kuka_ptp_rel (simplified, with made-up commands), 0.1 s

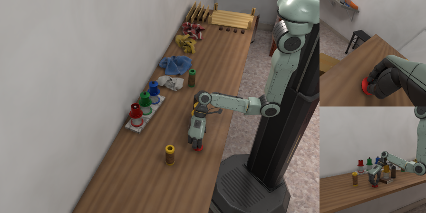R joints 35 -7 110 35 -91 -69, 435 -99 882, 0 0 -100, 78 63 0, 5, tips 19 42 149, 31 66 150, 8 66 150, -13 48 78. Torso joints 765. Base. Camera 1110 680 2180, -35 -62 -70, -85 52 -3

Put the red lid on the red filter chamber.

GRIP(0.0)
SET_ring({ring_x 0.0, ring_y 0.1, ring_z -1.3})
